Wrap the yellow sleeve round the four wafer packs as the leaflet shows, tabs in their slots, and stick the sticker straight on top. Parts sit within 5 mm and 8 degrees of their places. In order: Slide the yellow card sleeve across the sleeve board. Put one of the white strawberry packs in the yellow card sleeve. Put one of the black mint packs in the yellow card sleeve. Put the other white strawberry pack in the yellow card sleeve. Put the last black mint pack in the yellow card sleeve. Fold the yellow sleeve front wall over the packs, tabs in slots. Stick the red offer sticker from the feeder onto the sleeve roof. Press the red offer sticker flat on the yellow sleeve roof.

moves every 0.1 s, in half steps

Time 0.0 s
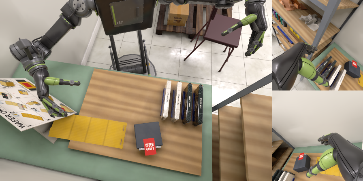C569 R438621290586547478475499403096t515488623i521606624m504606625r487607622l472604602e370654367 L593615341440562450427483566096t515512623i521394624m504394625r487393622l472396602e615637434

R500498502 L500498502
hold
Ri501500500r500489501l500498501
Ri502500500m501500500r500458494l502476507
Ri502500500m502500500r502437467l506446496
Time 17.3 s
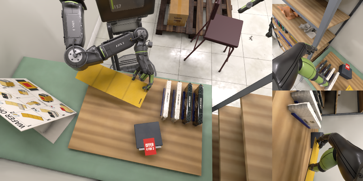C569 R501667326456571445573493432068t514506625i524598625m506581624r490543556l478541551e434628337 L593589341440562450427483566096t515512623i521394624m504394625r487393622l472396602e615610433

R498486502t503541492i498471500m500489498e502478502 L496484502e498484504
Ri498470500
R498498502t505537493i498470501m500498500
Rt505529496i498473501m500504501
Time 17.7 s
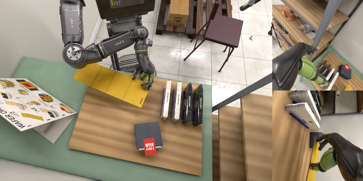C569 R501665326456571445573493432061t511510625i525601624m506571623r490543556l478542551e434626338 L593587341440562450427483566096t515512623i521394624m504394625r487393622l472396602e615608434

Rt504520498i498477502m500508502
Rt504513500i498480502m500510502
Rt503514499
Rm500503500 L498496502i501500500m501500500r500516501l500505502
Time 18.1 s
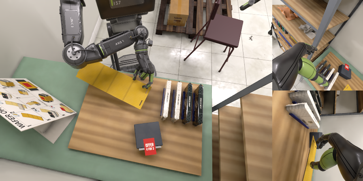C569 R501665326456571445573493433050t515518625i524585626m506581625r490543556l478542551e434626338 L593587341440562450427483566096t515512623i521394624m504394625r487393622l472396602e615608434

Rt501511497i499490499m500494499 Li502500500r500543492l502529507
Li502500500m502500500r502562465l506558491
Lr503547448l507558463
Ll505531455
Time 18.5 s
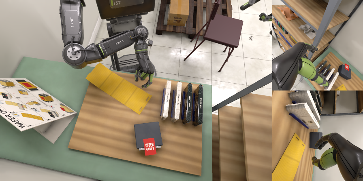C569 R501665326456571445573493433032t516529622i523576625m506576624r490543556l478542551e434626338 L593587341440562450427483566096t515512623i523395624m506394625r489457588l478455593e615608434

Lr501503481l501507468
Rt500499501 Ll500500490
L496498502t500497501i500504501m500503500r500499496l500500495
R495500490506490498500t500493502i500504501m500505501r500500501l500500501 L488508499495508492500t500488501i500515501m500512500
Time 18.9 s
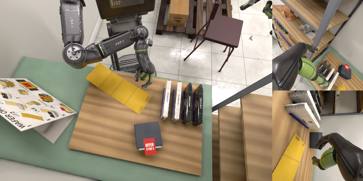C569 R501665326456571445573493433032t516528623i523576625m506575624r490543556l478542551e434626338 L593587341440562450427483566096t515512623i523396625m506394625r490460569l479462562e615608434

R488504473512478497500t500478504i501515502m500516502r500500504l501497503 L476522494487520479500m500512500l500499498
R481508459521466493500t499466501i501525500m500525501r500499506l501498505 L465536491480530468500t500488500i501511500m500512500
R480508450525460492500t500471499i500519499m500522500r500498508l501498507 L457546489477536462500t500489500i501511500m500512500
R481504457521464493500t500482497i500512498 L457552489475538458500t500487500i500512500m500512500
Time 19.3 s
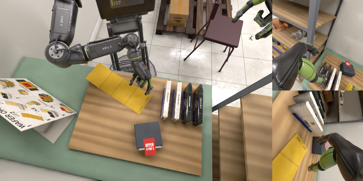C569 R499667318471579447587498450086t515497625i524599626m506599626r490542562l479539556e417621337 L586595339444569454442507581069t515496624i524413626m506411625r490460567l479461560e613620432

R486502469514474495500r500498503l500500503 L457552489473540458500t500487500i500511500m500512500
R493500483508486497500m500501500r500499501 L459554491473540458500t500489500i500505500m500511500
Rr500500501 L457554491473540458500t500497500i500505500m500505500
L457552491473540458500t500498500m500504500
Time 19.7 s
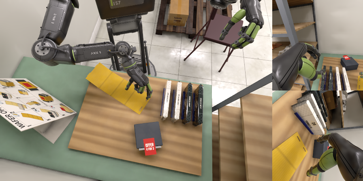C569 R498668314479584449592500462096t515490624i524603625m506604625r490540566l479539559e409618338 L578608337454577455475538589044t515483624i524424626m506424625r490460567l479461560e607635432

L455552491473542456500t500501500i500501500m500501500
L455552491475542456500t500494499i500503499m500504499r500500499l500500499
L455554491475540458500t500498500i500501500m500501500l501500500
L455554491473540458500t500493499i500504499m500503499l500500499
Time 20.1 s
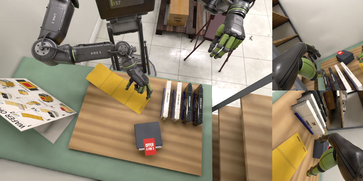C569 R497668314479584449592500462096t515490624i524603625m506604625r490540566l479539559e409618338 L569620334465581453518555581038t515480624i524427625m506427625r490460566l479461559e602643432

L456554493473540458500t500500501i500499500m500499500l500500501
L456554493473540458500t500501500
L457554491473540458500
L457554491473540458500t500501500
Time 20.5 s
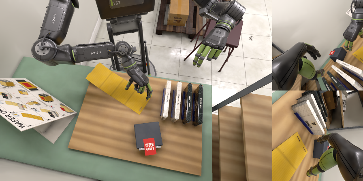C569 R497668314479584449592500462096t515490624i524603625m506604625r490540566l479539559e409618338 L561631332475581447554557562038t515480624i524427625m506426625r490460566l478461560e598648431

L457554491473540456500
L456554493473540456500
L456554493473540458500
L458556493475540458500
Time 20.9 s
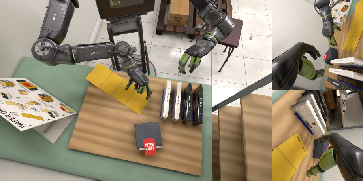C569 R497668314479584449592500462096t515490624i524603625m506604625r490540566l479539559e409618338 L551645329484575436588541525039t515480624i524426625m506426625r490460566l478461560e595651427

L459556491475540458500
L459554491475540458500
L460552493475538460500
L468542496480532466500
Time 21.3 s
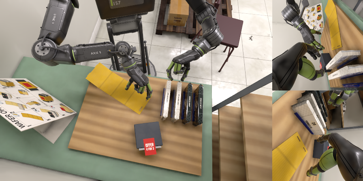C569 R497668314479584449592500462096t515490624i524603625m506604625r490540566l479539559e409618338 L542658326486568428599512492039t515480624i524426625m506426625r490460566l478461560e593653422

L478528496486522477500
L488512499491512487500
L494502502
L498498502
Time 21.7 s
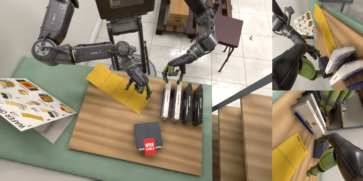C569 R497668314479584449592500462096t515490624i524603625m506604625r490540566l479539559e409618338 L539662325485564424598500480039t515480624i524426625m506426625r490460566l478461560e592653420

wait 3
L498496502
R496496502 L498496504
L498496504
hold
hold
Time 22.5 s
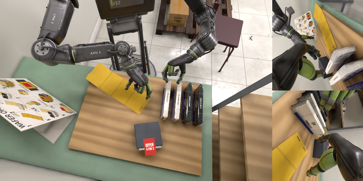C569 R497668314479584449592500462096t515490624i524603625m506604625r490540566l479539559e409618338 L539661326485564425598500481039t515480624i524426625m506426625r490460566l478461560e592653420

R481478515494500502500 L496516504
R462456527486502503500e476478502 L492538505502500500500
R449438538478506502500e472472502 L489550509
R449426544470510498500 L489552507502500498500
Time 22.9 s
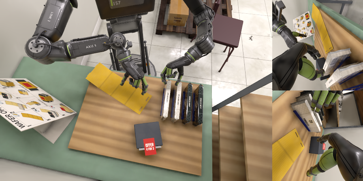C569 R490659318477578442592497460096t515490624i524603625m506604625r490540566l479539559e404615338 L538669326485565425598500481039t515480624i524426625m506426625r490460566l478461560e591655423

R475432538465516483500 L492550505
R510446525462520469500 L496544502t500494500i500505500m500505500
R541460509467516458500 L500536502t500488500i500511500m500511500
R561470492471508452500 L500524502t500488500i500511500m500511500
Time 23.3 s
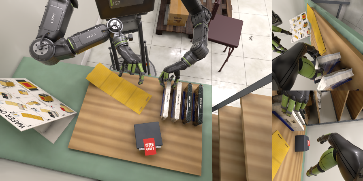C569 R491647323485566426582467454096t515490624i524603625m506604625r490540566l479539559e408619338 L537679327486565426598500481028t515475624i524431625m506431625r490460566l478461560e588658425

R566478471480494450500e514524503 L498512502t500495500i500505500m500504500
R566482453490478451500e481508509 Lt501493498i499501499m500501499l501500499
R553484440499466458500e453492513 Lt502483494i499506498m500506497r500500497l501500497
R541490437506460466500e443486514 Lt504474489i498512496m500511495
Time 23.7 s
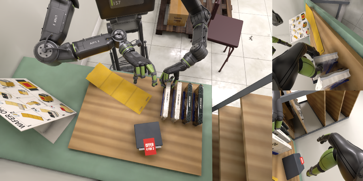C569 R506643314517560422570437467096t515490624i524603625m506604625r490540566l479539559e406622340 L537681327486565426598500481019t515469624i523435625m506435625r490460565l479461559e588658425

R528492450508464476500e457486511 L498498502t503476490r500500497l501500497
R518494467505474484500e471494508 L500494502t504476491i498514496m499513495r500500497l501500497
R509496485503486490500e488500505 L500480502
L500462502r500500497l500500498
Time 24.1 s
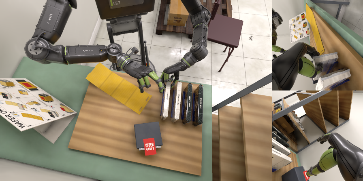C569 R512642306539560430567430477096t515490624i524603625m506604625r490540566l479539559e400620341 L537679327486566426598500481017t515469624i523436625m506436625r490460561l480461555e588658425

L498444502r500500497l500500498
L498428502e509488481
L498416500500500504500r500499498l500499498
L496410498501502512500
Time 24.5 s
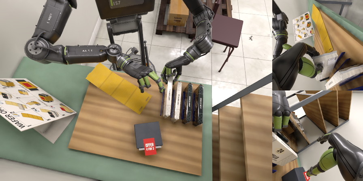C569 R512642306539560430567429478096t515490624i524603625m506604625r490540566l479539559e400620342 L537665327485565426598501481017t516469624i523436625m506436625r491460558l479461553e591655421

L495424490508504529500
L493446481513506547500t502475491r499499499l500499499
L492466477514508555500
L490476477512510557500
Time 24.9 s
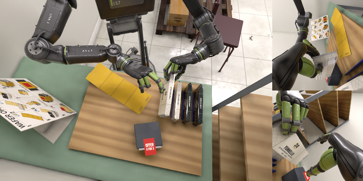C569 R512642306539560430567429477096t515490624i524603625m506604625r490540566l479539559e400620342 L536653324466564431594527478017t516469624i523436625m506436625r490459557l479459552e588656415

L490482477512510557500r500499499l500499499
L489484479512508553500
L491486483511506541500
L493490489506504527500
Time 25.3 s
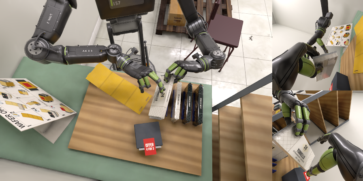C569 R512642306539560430567429477096t515490624i524603625m506604625r490540566l479539559e400620342 L533649319436549441571567477017t515469624i523436625m506436625r490458556l478458551e579661409

L496494498503502514500
L498498502500500504500
hold
hold
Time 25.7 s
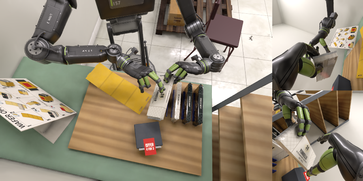C569 R512642306539559430567429478096t515490624i524603625m506604625r490540566l479539559e400620342 L532649318432545442567571478017t515469624i523436625m506436625r490458556l478458551e578661408

R513510493506500496500
R527524484510502495500
R535532485510502495500
R537534489508500497500t500508501i500493501m500495500 Lt501476490r500499500
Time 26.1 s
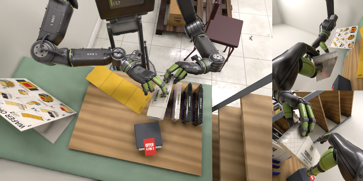C569 R517647303540563433565429473096t515490624i524603625m506604625r490540566l479539559e405624341 L532649318432546442567571478017t515469624i523436625m506436625r490458556l478458551e578661408

R529526492i500488501m500488500
R520518495t500507501i500490500m500488500
R510508499t500505500i500498499m500495500
R502502502t500502500i500499500m500498500
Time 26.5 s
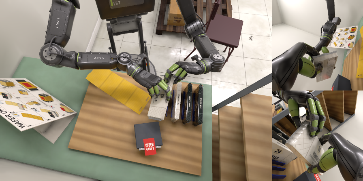C569 R523651302541564434565429471079t515498625i524592625m506592625r490540566l479539559e410627341 L532649318432546442567571478017t515468623i523436625m506436625r490457556l478458551e578661408

Rt500509501i500497501m500496500r500500499 L498496502
Rt501520501i499490501m500489499r500500497l501500498
Rt501530499i499486500m500485498
Rr500500497l501501497
Rt502529499i499485500m500484498r500500497
